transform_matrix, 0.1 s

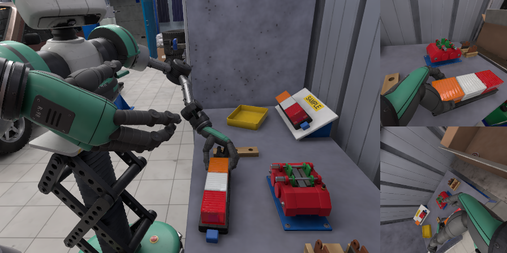R 457 -313 409, 15 98 -14, 78 -20 -60, 96, tips 15 -12 123, 21 106 124, 4 106 125, -13 107 122, -28 104 102. L 480 12 53, 11 -67 -73, -99 -15 -2, 52, tips 20 -12 124, 25 -80 125, 8 -79 125, -10 -42 56, -22 -42 51. Base. Camera 634 -587 513, -33 83 -45, 94 34 -8
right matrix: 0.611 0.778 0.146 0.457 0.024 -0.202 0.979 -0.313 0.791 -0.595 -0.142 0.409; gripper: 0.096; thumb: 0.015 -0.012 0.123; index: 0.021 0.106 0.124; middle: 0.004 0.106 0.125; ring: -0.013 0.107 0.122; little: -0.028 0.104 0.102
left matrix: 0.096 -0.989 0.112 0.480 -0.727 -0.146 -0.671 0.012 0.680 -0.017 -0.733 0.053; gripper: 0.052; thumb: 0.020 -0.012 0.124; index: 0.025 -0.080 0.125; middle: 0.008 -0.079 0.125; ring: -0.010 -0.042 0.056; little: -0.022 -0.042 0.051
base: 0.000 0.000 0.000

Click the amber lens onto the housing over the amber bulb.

right matrix: 0.613 0.777 0.145 0.459 0.023 -0.202 0.979 -0.314 0.790 -0.597 -0.142 0.408
left matrix: 0.117 -0.988 0.105 0.480 -0.735 -0.157 -0.660 0.011 0.668 0.000 -0.744 0.054; gripper: 0.038; thumb: 0.019 -0.056 0.111; index: 0.021 -0.056 0.120; middle: 0.006 -0.056 0.117; ring: -0.011 -0.042 0.056; little: -0.021 -0.042 0.051
